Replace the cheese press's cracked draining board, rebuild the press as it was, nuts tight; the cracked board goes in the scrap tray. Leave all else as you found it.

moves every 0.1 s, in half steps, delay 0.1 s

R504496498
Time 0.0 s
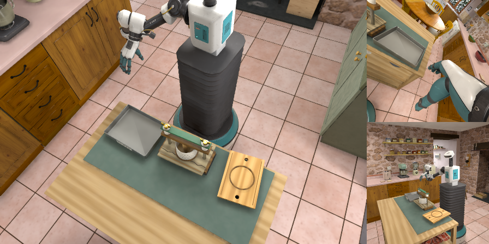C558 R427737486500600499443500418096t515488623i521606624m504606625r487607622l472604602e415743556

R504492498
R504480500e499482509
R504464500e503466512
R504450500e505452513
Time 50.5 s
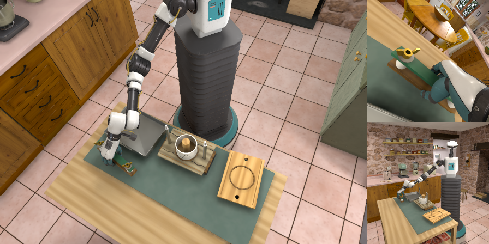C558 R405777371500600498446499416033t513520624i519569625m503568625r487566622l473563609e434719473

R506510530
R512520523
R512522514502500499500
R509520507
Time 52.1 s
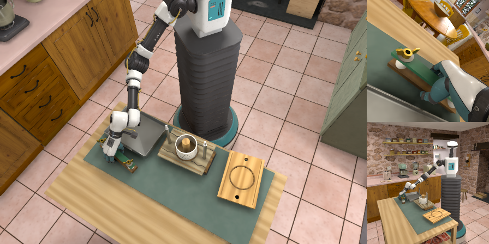C558 R406785376501600499446499416048t514513624i519577625m503575625r487574622l473572610e434722476

Rt501496500i502507500r501510500l500513499
R503492501i502500500l500505499
R501472502t500503500
R501446502l500501500
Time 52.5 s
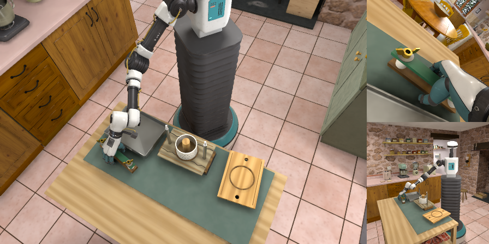C558 R406785376501600499445499416060t515509624i521584625m504584625r488584622l472586609e433721477

R501422502
R501410502
R503416501
R503432503
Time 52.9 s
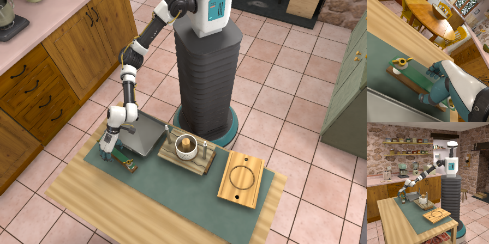C558 R405770376500600498445499416059t515510624i521584625m504584625r488584622l472586609e424712479

R503460503
hold
R503494501
hold
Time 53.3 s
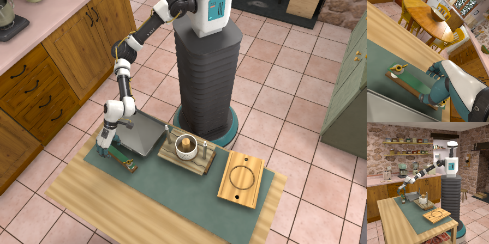C558 R406764376501600499446499416059t515510624i521584625m504584625r488584622l472586609e421708479

hold
hold
R520486490501498502500t500494500i500505500m500505500r500506500l500505499
R542476476501496502500t501483500i500517500m500517500r500518500l500515495
R572466464503494503500t501474497i500526496m500524498r500527496l500521490
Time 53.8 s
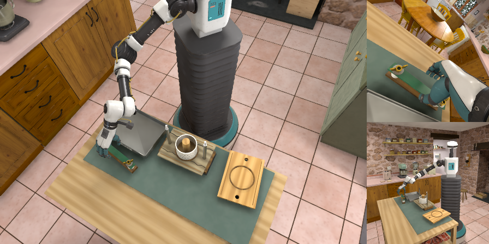C558 R409762374500600499446499416073t515503625i521591626m504591626r488592622l472593608e424710477

R594462461505492502500t501476494i500525493m500524495r500524494l500518490
R610460463505492502500t500484493m500517494
R615464470505492502500r500507497l500507495
R618468477503492503500
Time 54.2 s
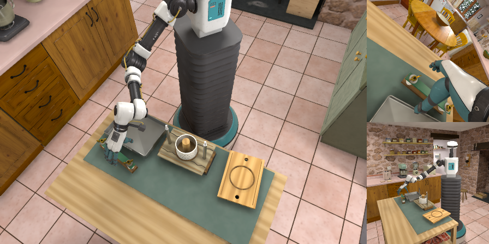C558 R428755367499600502451501413096t515479618i521616619m504616620r488616617l472611597e438720468

R619470485503492503500i500500499r500501499
R621474494501492502500
R620478503500494500500
R622484513500494500500
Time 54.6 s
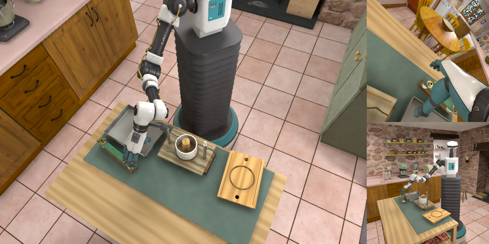C558 R449751365497600503455502411096t515478617i521615618m504617619r488617616l472614595e456727462

R619486520498496501500
R618490529
R615494537497500499500
R611498545497502497500
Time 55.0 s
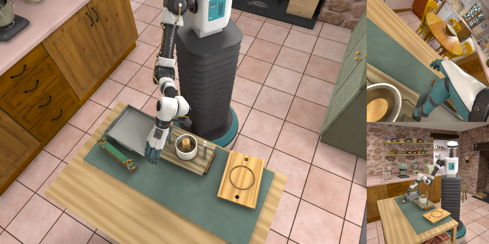C558 R475749370497600502457500410096t515478617i521615618m504617619r488617616l472614595e474734463

R606500552
R583502548498504496500
R558502541500504496500
R530500525
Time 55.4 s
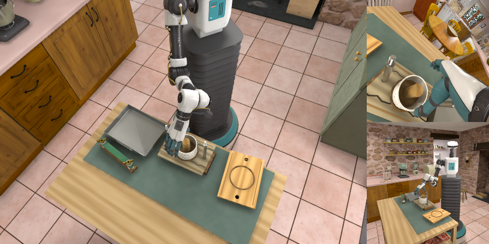C558 R492750378499600500454500411096t515478617i521615618m504617619r488617616l472614595e489740469

hold
hold
hold
R503496501
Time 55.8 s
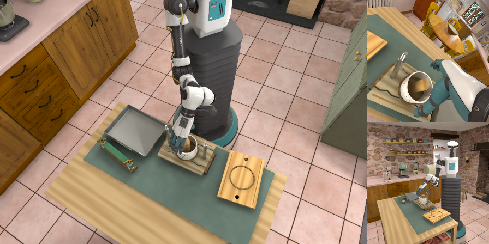C558 R493750379500600500454500411096t515478617i521615618m504617619r488617616l472614595e490740470

R503506501t500503502m500498500r500498502l500498502
R503522501498500501500t500516506i500493503m500494502
R503540501t500505502i500499500m500499500
R503548501t500517504i500492503m500495501
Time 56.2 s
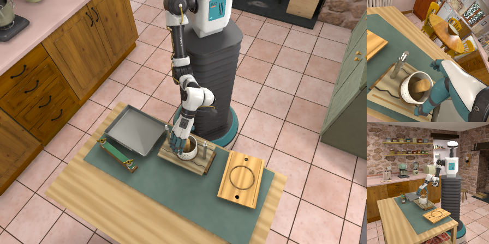C558 R493753379500600500454500411096t515486621i521612620m504613620r488615617l472612597e490741472

R501544502t500493497i500502500m500501500
R501536502500498500500t500505501i500497501m500498501
R501522502t500507501i500497501m500497501r500499500
Rt500512503i500495502m500496502
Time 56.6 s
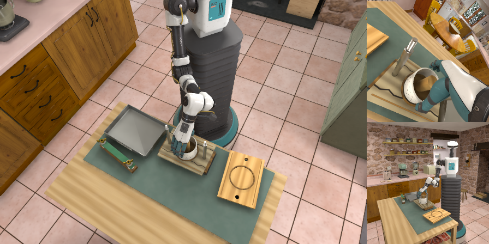C558 R493762379500600500455500411096t515490621i521610620m504612621r488615618l472612597e489742474

Rt500488497i500504499m500503500
R501496502t500484495r500501500
Rt500484495
Rt500496498
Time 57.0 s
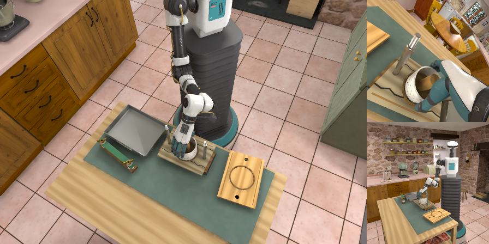C558 R493763379500600500455500411096t515481619i521612620m504614621r488614618l472612597e489742475

Ri500501500
Rt500508504i500497502m500495503r500493503l500496503
Rt500506503
Rt500505503i500495503m500495503r500494503l500493505
